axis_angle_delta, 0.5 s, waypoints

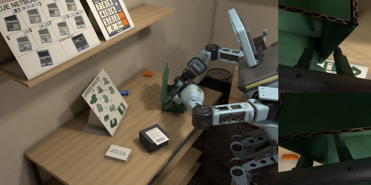R 619 -96 29, 61 -8 -78, -5 99 -14, 40. L 608 114 45, 65 4 -76, -4 100 1, 40. Base. Camera 348 1494 1075, 25 -79 -55, -96 -29 -2

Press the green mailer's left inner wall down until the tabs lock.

right position: 0.1 -0.2 0.6; rotation: 0.93 -0.36 -0.07 6.0
left position: 0.1 0.0 -0.1; rotation: 0.07 1.00 0.00 0.1
base: 0.0 0.0 0.0
